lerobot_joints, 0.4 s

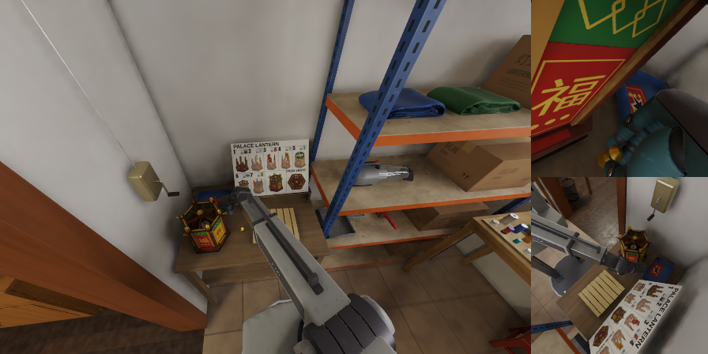R joints -24 75 126 30 -47 -52, 628 342 40, 1 1 -100, 49 87 1, 5, tips 14 38 121, 24 62 123, 6 55 120, -8 29 71, -16 30 62. Torso joints 697. Base. Camera 36 166 880, 71 -5 -70, -7 -100 0
{"j1.pos": -23.7, "j2.pos": 75.0, "j3.pos": 125.5, "j4.pos": 29.8, "j5.pos": -47.4, "j6.pos": -52.0, "grip.pos": 5, "thumb_x.pos": 14.4, "thumb_y.pos": 38.2, "thumb_z.pos": 120.7, "index_x.pos": 23.7, "index_y.pos": 61.6, "index_z.pos": 122.6, "middle_x.pos": 6.2, "middle_y.pos": 54.9, "middle_z.pos": 120.5, "ring_x.pos": -7.9, "ring_y.pos": 29.4, "ring_z.pos": 71.4, "little_x.pos": -16.5, "little_y.pos": 30.1, "little_z.pos": 62.4, "t1.pos": 696.6, "forward.pos": 0.0, "left.pos": 0.0, "turn_left.pos": 0.0}

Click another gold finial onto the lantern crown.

{"j1.pos": -23.6, "j2.pos": 75.8, "j3.pos": 123.7, "j4.pos": 29.4, "j5.pos": -48.1, "j6.pos": -51.5, "grip.pos": 0, "thumb_x.pos": 16.4, "thumb_y.pos": 47.6, "thumb_z.pos": 117.7, "index_x.pos": 22.3, "index_y.pos": 53.0, "index_z.pos": 120.2, "middle_x.pos": 6.2, "middle_y.pos": 53.5, "middle_z.pos": 119.9, "ring_x.pos": -7.8, "ring_y.pos": 27.8, "ring_z.pos": 65.3, "little_x.pos": -15.4, "little_y.pos": 30.0, "little_z.pos": 58.8, "t1.pos": 696.6, "forward.pos": 0.0, "left.pos": -0.1, "turn_left.pos": 0.0}
